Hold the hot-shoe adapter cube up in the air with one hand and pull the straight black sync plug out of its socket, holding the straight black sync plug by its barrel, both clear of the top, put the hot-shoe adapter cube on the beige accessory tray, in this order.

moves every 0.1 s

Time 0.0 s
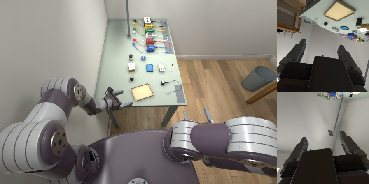C559 R580657316494507600405531492094e606588251 L487675346569549553439502579094e448580296

R499499500500500500460 L499500500500500500460
R498499501500498499500 L500499501499499500460
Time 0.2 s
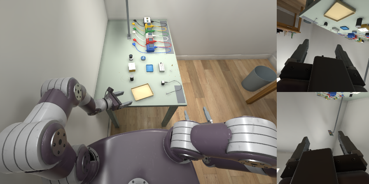C559 R580657316493507600405532492070e606588251 L487675346569550553438502579064e448580297

R497499503501496497500 L502497502496496499460
R496500507501492493500 L505495504493493497470
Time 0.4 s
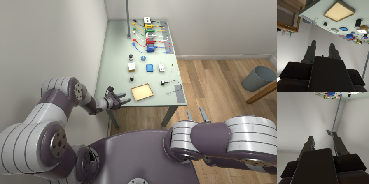C559 R579657317489507599407535488054e606588253 L488674347567551553435506576025e449579296

R495501510501487490500 L509494508489489496500
R493500513502483487500 L512492511486485495500
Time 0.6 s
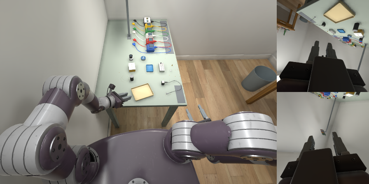C559 R578657320479507597412543478054e608587259 L491673349564554555429515568024e451577296

R492500516503480484500 L513490512483482494500
R491501517504478482500 L514489512482480492500
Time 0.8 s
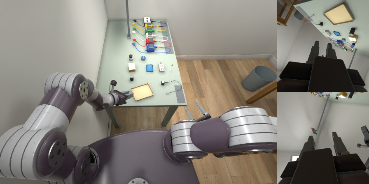C559 R576657324464509593423554465054e608585267 L494670351559558556421528555024e455574295

R491501517505478481500 L514489513484479491500
R492501517506478481500 L513489512485478491500
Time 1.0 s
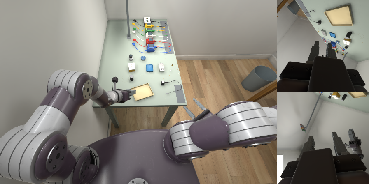C559 R574658328450511586439566456054e608583276 L497668354554561558416539537024e459570295

R492501517507479482500 L513489511485478490500
R492501517508479482500 L513489511486478489500
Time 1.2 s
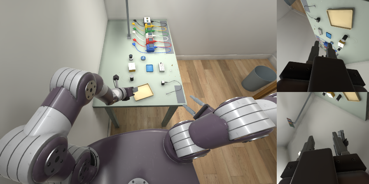C559 R573658332438514577457576451054e607581284 L500666357549563560415550517024e463568294

R493501517509480482500 L512490511487478488500
R493502517510480482500 L512490511487478487500
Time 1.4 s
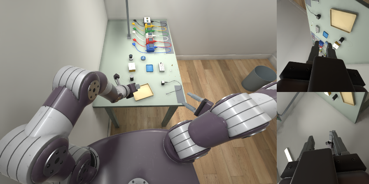C559 R571658336429519568476584452054e605580291 L503664359545565561419559497024e465566293

R494502518511480482500 L512490510487478487500
R494502518512480483500 L512490510488478487500
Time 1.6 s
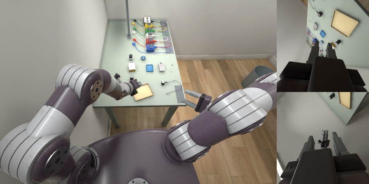C559 R570659340422523558495590457054e602579297 L506662361541567562428565477024e468564293

R494501518512480484500 L511490509489478486500
R494501519513480485500 L511490509489479486500
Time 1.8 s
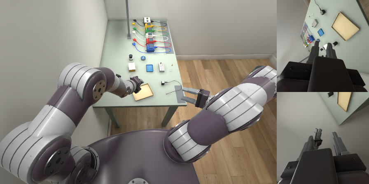C559 R569659344416528547512593466054e599578303 L509660363538568563440570460024e470563292

R495501520514479485500 L511490509489479486500
R495502520514479485500 L511491508489479485500
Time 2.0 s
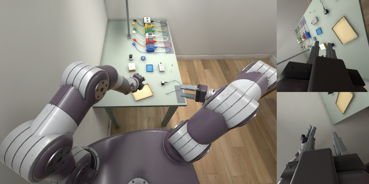C559 R568660349413534536528594480054e597578308 L512658366536569563456572446024e472562293

R495502521514480486500 L511491508489479485500
R495502521515480487500 L511491508489479485500
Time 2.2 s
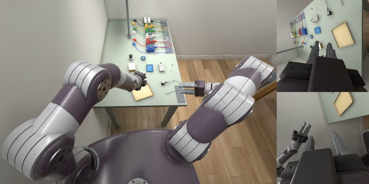C559 R567661354412539526540592495054e594578313 L514656368534571562475570434024e474562293

R496502522516479487500 L511491507489479485500
R496502523516480487500 L509492506490481486500
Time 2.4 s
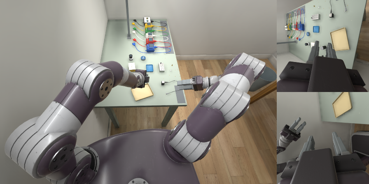C559 R566661359413546516548587514054e590579318 L517655369532572561494566425024e475561293

R496502524516480488500 L508493505491483488500
R496502524516479488500 L506494504494487491500
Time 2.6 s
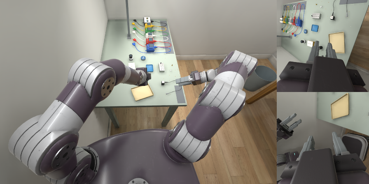C559 R565662365415552508552579532054e587580322 L519653371531574560509561421024e476561294

R496502525516479489500 L504496502496492494500
R496502527517480489500 L501497500498496496500
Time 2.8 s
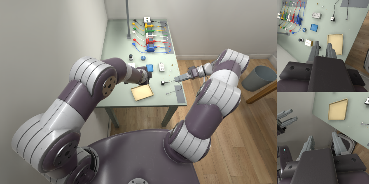C559 R565663371419558501551570550054e584582326 L520653371531574560515558420024e477560294

R496502528517480489500
R496502528517480489500 L499498499
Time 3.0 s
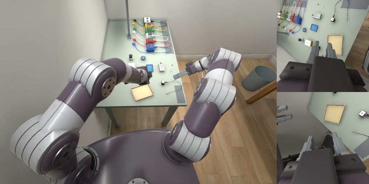C559 R564663377424565496547558566054e581584330 L520652371531574560516558420024e477561294

R496502529518479490500
R497502531518480490500
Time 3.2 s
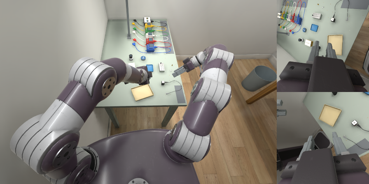C559 R563664384430571494539545580054e578587334 L520652371531574560516558420024e477561294

R497503532518480489500
R497503532518480489500
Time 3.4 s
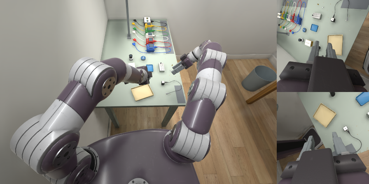C559 R563665392438578493528531591054e575590337 L520652371531574560516558420024e477561294

R497502532518481489500
R497502530517483490500
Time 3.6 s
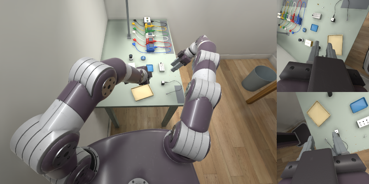C559 R562666399445584495516516597054e572594340 L520652371531574560516558420024e477561294

R497501526515485491500
R498501520512489493500
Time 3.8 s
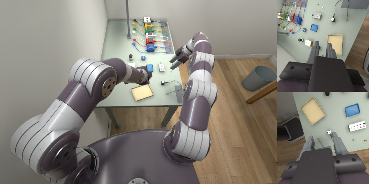C559 R562666404451587498506506600054e570598342 L520652371531574560516558420024e477561294

R499500513508493495500
R500500506504496497500
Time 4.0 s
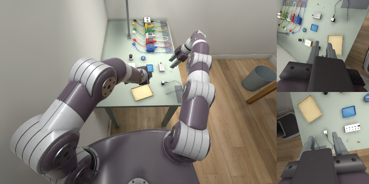C559 R562666407454589500501501600054e568600343 L520652371531574560516558420024e477561294

R500499502502499499500
R499499499
